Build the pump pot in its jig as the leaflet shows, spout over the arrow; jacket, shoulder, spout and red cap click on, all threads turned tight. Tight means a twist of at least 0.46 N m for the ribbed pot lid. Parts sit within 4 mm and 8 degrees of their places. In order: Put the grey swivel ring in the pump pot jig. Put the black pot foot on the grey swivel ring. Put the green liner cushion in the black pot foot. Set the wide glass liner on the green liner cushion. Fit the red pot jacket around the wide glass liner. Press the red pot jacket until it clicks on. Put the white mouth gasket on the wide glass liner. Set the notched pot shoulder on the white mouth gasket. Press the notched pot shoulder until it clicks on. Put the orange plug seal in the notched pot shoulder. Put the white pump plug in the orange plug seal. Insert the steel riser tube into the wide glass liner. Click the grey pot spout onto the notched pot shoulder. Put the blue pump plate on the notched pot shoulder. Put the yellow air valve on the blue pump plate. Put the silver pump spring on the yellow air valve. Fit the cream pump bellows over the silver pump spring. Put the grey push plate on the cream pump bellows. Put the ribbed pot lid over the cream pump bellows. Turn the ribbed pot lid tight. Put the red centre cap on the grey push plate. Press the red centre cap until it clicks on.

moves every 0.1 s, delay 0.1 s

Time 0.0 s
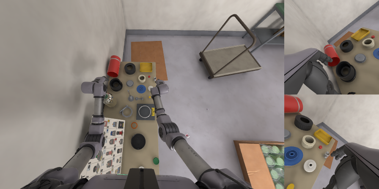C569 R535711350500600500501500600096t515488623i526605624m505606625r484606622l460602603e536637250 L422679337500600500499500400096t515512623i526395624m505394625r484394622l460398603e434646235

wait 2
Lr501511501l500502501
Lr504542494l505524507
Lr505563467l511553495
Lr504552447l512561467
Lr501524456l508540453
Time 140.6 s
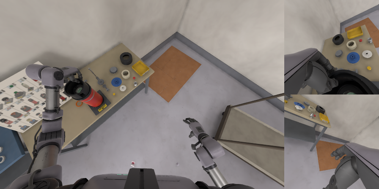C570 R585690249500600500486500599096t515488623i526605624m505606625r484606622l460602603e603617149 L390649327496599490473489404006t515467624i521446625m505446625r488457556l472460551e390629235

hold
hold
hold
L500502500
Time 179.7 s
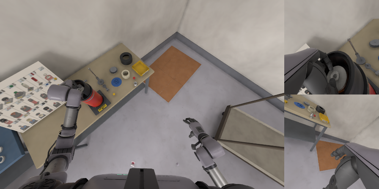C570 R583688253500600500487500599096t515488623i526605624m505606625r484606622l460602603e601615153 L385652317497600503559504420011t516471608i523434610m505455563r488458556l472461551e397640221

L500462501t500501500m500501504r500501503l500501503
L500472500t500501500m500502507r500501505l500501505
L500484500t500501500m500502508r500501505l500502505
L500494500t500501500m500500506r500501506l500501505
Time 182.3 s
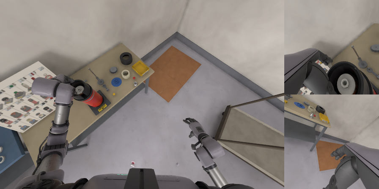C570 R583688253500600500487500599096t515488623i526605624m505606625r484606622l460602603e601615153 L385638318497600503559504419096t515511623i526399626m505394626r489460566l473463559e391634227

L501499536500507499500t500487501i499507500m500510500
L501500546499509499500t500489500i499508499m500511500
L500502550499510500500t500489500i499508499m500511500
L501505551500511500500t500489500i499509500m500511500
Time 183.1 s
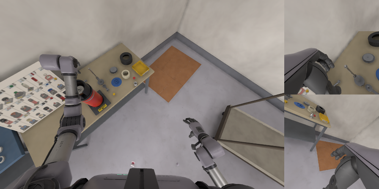C570 R585690249500600500486500599096t515488623i526605624m505606625r484606622l460602603e603617149 L386644349499600500535500406048t515483625i523420626m505419625r489460566l473463559e410632253

L501523543500509500500t500501500i500501500m500505500
L500525535501508500500t500496499i500503499m500503499r500500499
L500526521501505500500t500501500i500503500m500501500
L499524507t500496500i500505500m500505500
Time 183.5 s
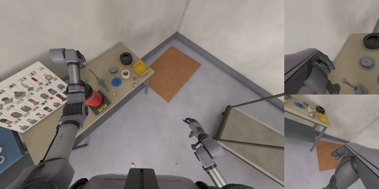C570 R585690249500600500486500599096t515488623i526605624m505606625r484606622l460602603e603617149 L386654366500600500523500403036t515478624i523426625m505427625r489460566l473463559e417622266

L500515500i500504500
Lt500494499m500502499
Lt500499500m500501500r500500501
hold
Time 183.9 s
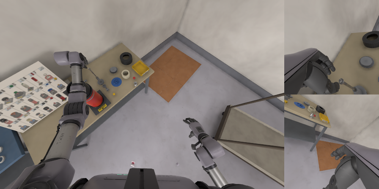C570 R583688253500600500487500599096t515488623i526605624m505606625r484606622l460602603e601615153 L386657372500600500522500402028t515474624i522431625m505431625r489460565l473463559e416619273

hold
hold
L499507501
L498514501
L499517501
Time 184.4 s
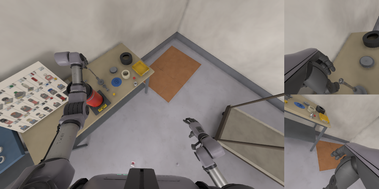C570 R585690249500600500486500599096t515488623i526605624m505606625r484606622l460602603e603617149 L386661367500600500523500403028t515475624i522431625m505432625r489460566l473463559e418621267

L499517500
L499515500500499500500
L500513500
L500508500
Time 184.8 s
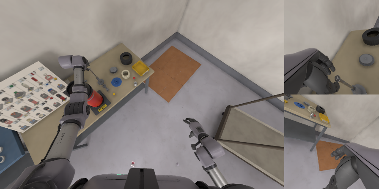C570 R585690249500600500486500599096t515488623i526605624m505606625r484606622l460602603e603617149 L386668367500600500524500403028t515475624i522431625m505432625r489460566l473463559e418621267

hold
hold
Lt500499500i500501500m500502500
Lt500495500i500504500m500505500
hold
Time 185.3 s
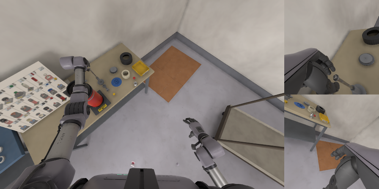C570 R585690249500600500486500599096t515488623i526605624m505606625r484606622l460602603e603617149 L386669367500600500524500403027t515474624i522432625m505432625r489460566l473463559e419622267

Lt500495500i500504500m500505500
Lt500496500i500504500m500505500
Lt500496500i500504500m500505500
Lt500496500i500505500m500505500
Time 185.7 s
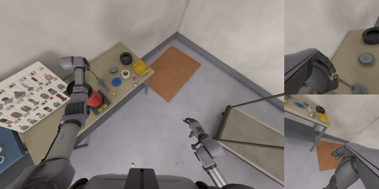C570 R585690249500600500486500599096t515488623i526605624m505606625r484606622l460602603e603617149 L386669367500600500524500403015t515468624i522437625m505439625r489460566l473463559e419622267

Lt500496500i500505500m500505500
Lt500496500i500505500m500505500
Lt500495500i500505500m500505500
Lt500500499i499505500m500505500
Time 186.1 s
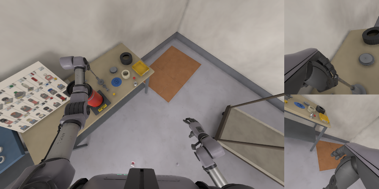C570 R585690249500600500486500599096t515488623i526605624m505606625r484606622l460602603e603617149 L386669367500600500524500403006t515464625i521442626m505445625r489460566l473463559e419622267

Lt500497499i500502499m500501499r500500499
Lt501492497i500503498m500501498r500500498l500500499
Lt502486496i500504498m500502498r500500497l500500497
Lt502488496r500500497
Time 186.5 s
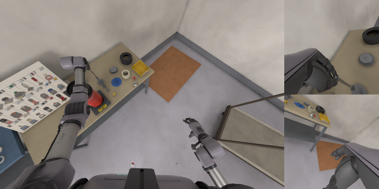C570 R585690249500600500486500599096t515488623i526605624m505606625r484606622l460602603e603617149 L386669367500600500524500403003t515463624i521442625m505448624r489460565l473463559e419622267

Lt502491497i499507498r500500497
Li499509497m500502499r500500497l500500498
Lr500500497l500500498
Lr500500497l500500498
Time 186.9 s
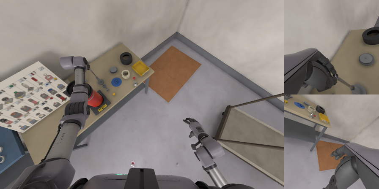C570 R585690249500600500486500599096t515488623i526605624m505606625r484606622l460602603e603617149 L386669367500600500524500403000t515461624i521442626m505450623r489460561l473463555e419622267

Lr500499497l500499498
hold
L500499500
L500491500r500499498l500499498
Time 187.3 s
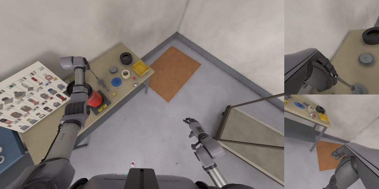C570 R585690249500600500486500599096t515488623i526605624m505606625r484606622l460602603e603617149 L386669367500600500524500403000t515461624i521442626m505451623r488459558l473462553e419622267

L500480500
L500467501
L500459501
L500455501r500499499l500499499
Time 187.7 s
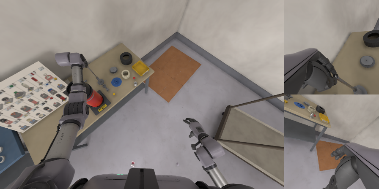C570 R583688253500600500487500599096t515488623i526605624m505606625r484606622l460602603e601615153 L385657373500600500523500403000t515461624i521442626m505451623r488458556l473461551e417619273

L500454500
L501454499
L504454498499501500500
L511453493499503499500
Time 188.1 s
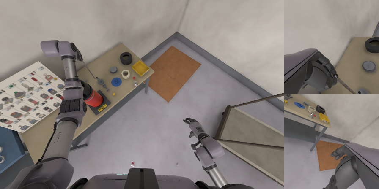C570 R585690249500600500486500599096t515488623i526605624m505606625r484606622l460602603e603617149 L386640367500600500524500403000t515461624i521442626m505451623r488457555l472460551e416617270

L518452489500504499500
L521451485500505499500
L522452482500505499500
L521454479499505500500
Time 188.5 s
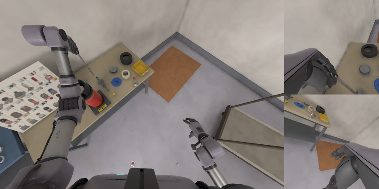C570 R583688253500600500487500599096t515488623i526605624m505606625r484606622l460602603e601615153 L393617367501600501517500401000t515461624i521442626m505451623r488457555l472460551e415612278

L520455476499505500500
L511459474500504499500
L499463473502503499500
L482468470503503498500
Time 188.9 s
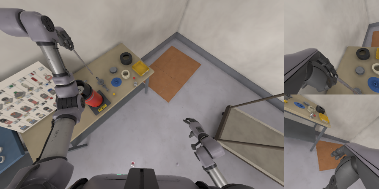C570 R583688253500600500487500599096t515488623i526605624m505606625r484606622l460602603e600615153 L399598357501600501511501401000t515461624i521442626m505451623r488457555l472460551e415609279

L471473468504503497500
L469474464503503497500
L474474460502504498500
L482476456500505500500
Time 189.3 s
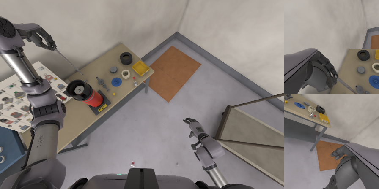C570 R584690249500600500486500599096t515488623i526605624m505606625r484606622l460602603e603617149 L389588337503600507508507401000t515461624i521442626m505451623r488457555l472460551e397608265

L489479453497506501500
L496485456495506502500
L500491464495505502500
L502498477496504501500
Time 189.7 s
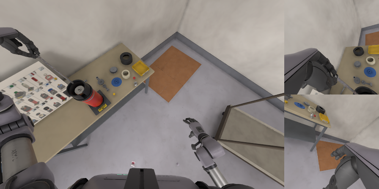C570 R584690249500600500486500599096t515488623i526605624m505606625r484606622l460602603e603617149 L385580318500600503500503400000t515461624i521442626m505451623r488457555l472460551e375599247

L501503488
L500506495
L500506498t503492498i499509497
L500507499
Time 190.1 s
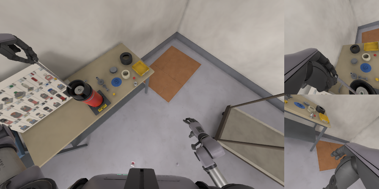C570 R585690249500600500486500599096t515488623i526605624m505606625r484606622l460602603e603617149 L385581313500600500497500400000t515461624i521442626m505451623r488457555l472460551e367594236

L500508500
L500509499
L500509500
L500509500
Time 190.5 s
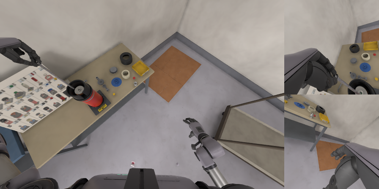C570 R585690249500600500486500599096t515488623i526605624m505606625r484606622l460602603e603617149 L386585313500600500497500400000t515461624i521442626m505451623r488457555l472460551e364591231

L500509500
L500510500
L500510500
L500509500
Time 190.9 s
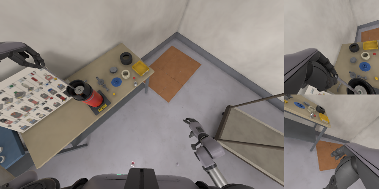C570 R585690249500600500486500599096t515488623i526605624m505606625r484606622l460602603e603617149 L386589313500600500497500400000t515461624i521442626m505451623r488457555l472460551e362588225

L500508501i499510496
hold
hold
L500500500
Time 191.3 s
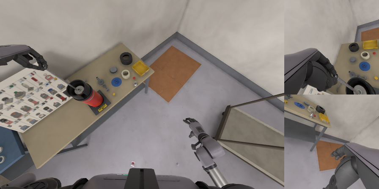C570 R585690249500600500486500599096t515488623i526605624m505606625r484606622l460602603e603617149 L386592313500600500497500400000t515462624i521443625m505451623r488457555l472460551e360585221

hold
hold
hold
L500500500500497500500
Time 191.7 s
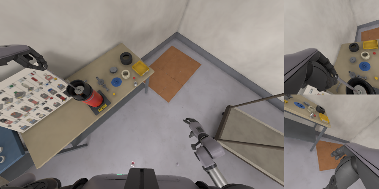C570 R585690249500600500486500599096t515488623i526605624m505606625r484606622l460602603e603617149 L386592313500600500497500400000t515462624i521443625m505451623r488457555l472460551e360584221

L500501499501493500500
L500501499501490500500
L500502498501488500500
L501502499501488500500
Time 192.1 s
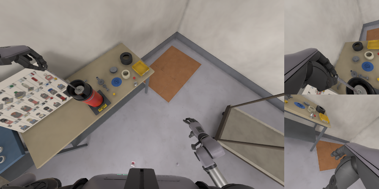C570 R584690249500600500486500599096t515488623i526605624m505606625r484606622l460602603e603617149 L386592313500600501508501400000t515462624i521443625m505451623r488457555l472460551e360585220

L500502499501488500500
L500501499501488500500
L500502498501488500500
L500502499501489500500
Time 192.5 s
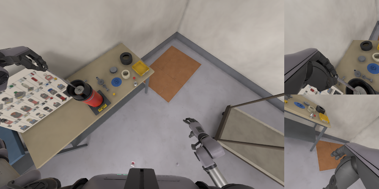C570 R585690249500600500486500599096t515488623i526605624m505606625r484606622l460602603e603617149 L386593312500600503526503404000t515462624i521443625m505451623r488457555l472460551e364594226

L500502499500491500500
hold
hold
hold
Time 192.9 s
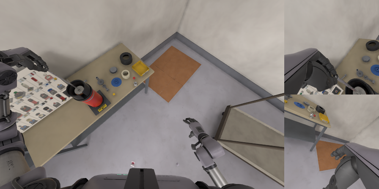C570 R583688253500600500487500599096t515488623i526605624m505606625r484606622l460602603e600615153 L385592318500600504535503406000t515462624i521443625m505451623r488457555l472460551e367600238

hold
hold
L500501500
L499502500
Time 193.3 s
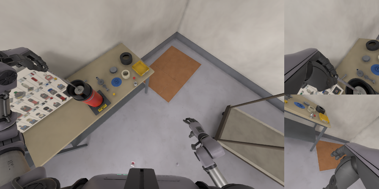C570 R585690249500600500486500599096t515488623i526605624m505606625r484606622l460602603e603617149 L386594312500600503536503407000t515462624i521443625m505451623r488457555l472460551e369602232

L499504500
L499505500
L500506500
L500505500
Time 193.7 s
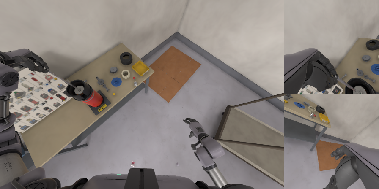C570 R585690249500600500486500599096t515488623i526605624m505606625r484606622l460602603e603617149 L385596312500600503536503407000t515462624i521443625m505451623r488457555l472460551e368601230

L500504500
hold
hold
hold
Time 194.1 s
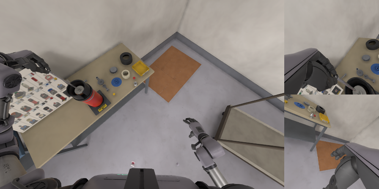C570 R585690249500600500486500599096t515488623i526605624m505606625r484606622l460602603e603617149 L385597312500600503536503407000t515462624i521443625m505451623r488457555l472460551e367600228

L500510500500499500500
L500521500
L501528499500498500500
L501532500
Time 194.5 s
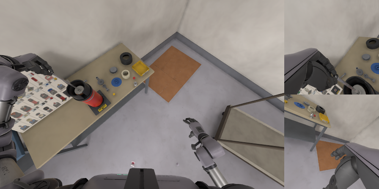C570 R585690249500600500486500599096t515488623i526605624m505606625r484606622l460602603e603617149 L385603312500600503537503407000t515462624i521443625m505451623r488457555l472460551e365600225

L501533500501498500500
L501534500500498500500
L501534500500498500500
L502534500500498500500
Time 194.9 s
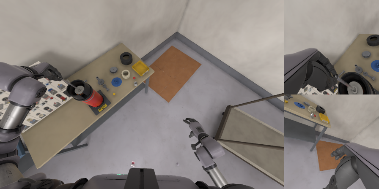C570 R584690249500600500486500599096t515488623i526605624m505606625r484606622l460602603e603617149 L386617312500600503540503408000t515462624i521443625m505451623r488457555l472460551e366604218

L501533499500498501500
L500533499500498500500
L501535500500498500500
L500533500500498501500
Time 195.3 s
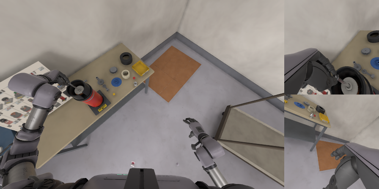C570 R585690249500600500486500599096t515488623i526605624m505606625r484606622l460602603e603617149 L386631311499600503542503409000t515462624i521443625m505451623r488457555l472460551e373617216

L501534500500498500500
L501532500500498500500
L501529499
L501524500500499500500
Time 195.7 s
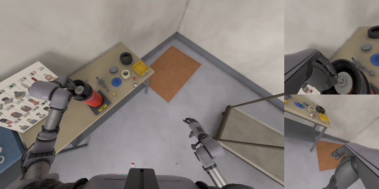C570 R584690249500600500486500599096t515488623i526605624m505606625r484606622l460602603e603617149 L386645311499600503545503411000t515462624i521443625m505451623r488457555l472460551e383629214

L500513500
L500504500
L500500500501499501500
hold
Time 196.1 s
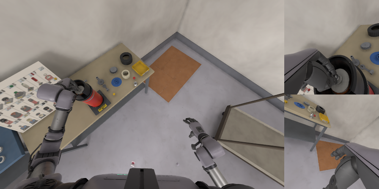C570 R584690249500600500486500599096t515488623i526605624m505606625r484606622l460602603e603617149 L387650311499600503545503411000t515462624i521443625m505451623r488457555l472460551e387634212

L500500500500500500500
hold
hold
hold
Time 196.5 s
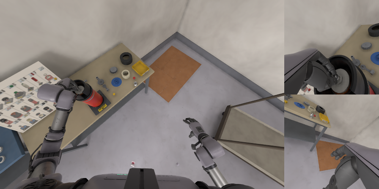C570 R584690249500600500486500599096t515488623i526605624m505606625r484606622l460602603e603617149 L386650311499600504546504411000t515462624i521443625m505451623r488457555l472460551e388634212

L500502500
L500504500
L500506500
L500506500
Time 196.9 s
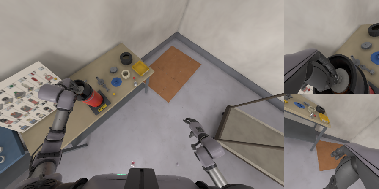C570 R585690249500600500486500599096t515488623i526605624m505606625r484606622l460602603e603617149 L386652311499600504546504411000t515462624i521443625m505451623r488457555l472460551e388634212

L500506499
L501505499
hold
L500500500
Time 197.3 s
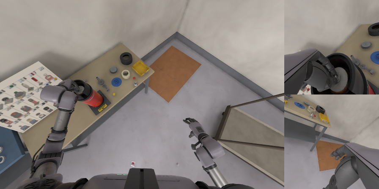C570 R584690249500600500486500599096t515488623i526605624m505606625r484606622l460602603e603617149 L387653311498600504546504411000t515462624i521443625m505451623r488457555l472460551e389635211

hold
hold
hold
hold
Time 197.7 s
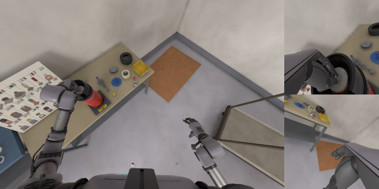C570 R585690249500600500486500599096t515488623i526605624m505606625r484606622l460602603e603617149 L386653311499600504546504411000t515462624i521443625m505451623r488457555l472460551e389635211

hold
Lt502495498i499505498
Lt500499500i500501500
Lt500501500i500499500m500499500
hold
Lt500501500i500499500m500498500
Lt500501500i500499500m500498500
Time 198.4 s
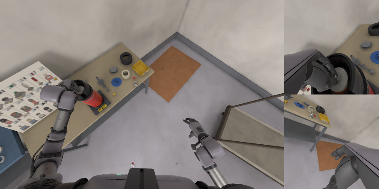C570 R585690249500600500486500599096t515488623i526605624m505606625r484606622l460602603e603617149 L386653311499600504546504411003t514463624i521441625m505450623r488457555l472460551e389635211

Lt501505500i500495500m500495501
Lt501508500i501493500m500490502r500502504l500501504
Lt501506500i500495500m500490502r500503506l501502505
Lt500503500i500499500m500492502r500502508l501502506
Lm500496501l500501505
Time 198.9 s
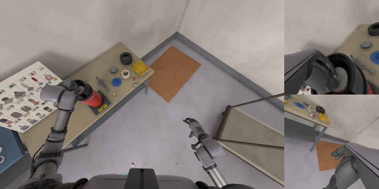C570 R585690249500600500486500599096t515488623i526605624m505606625r484606622l460602603e603617149 L386653311499600503546504411017t515470624i522435625m505441624r488459559l473461554e389635211

Lt500499500r500500504l500500504
L500497500i500501500m500499500r500500503
L500491500l500500501
L500484500
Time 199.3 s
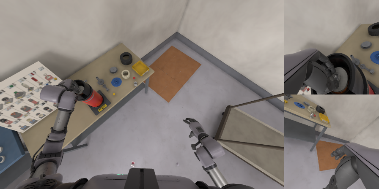C570 R585690249500600500486500599096t515488623i526605624m505606625r484606622l460602603e603617149 L387653311499600503546504411018t515470624i522436625m505437625r489460565l473462559e389635211

L500477500
L500475500
L500478500
L500486500
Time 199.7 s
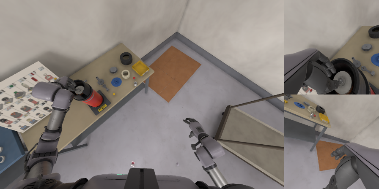C570 R583688253500600500487500599096t515488623i526605624m505606625r484606622l460602603e601615153 L386642317498600504545504411018t515470624i522437625m505437625r489460566l473462559e382629219

hold
hold
hold
L500500500
hold
